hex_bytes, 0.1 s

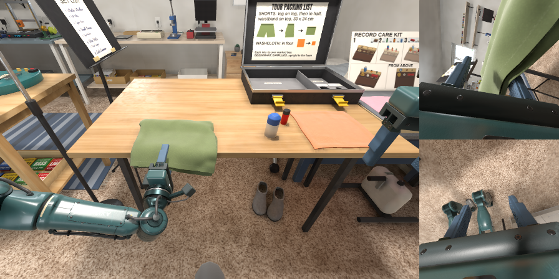R 320 221 224, -1 100 0, 98 1 -18, 68. L -132 391 418, 1 -10 99, 1 99 10, 62. Base. Head 0 38. Camera 1187, 0 62 79, 100 0 0

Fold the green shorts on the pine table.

8008008008008008006108007DF81F79F7FF7F46ED800800800800800
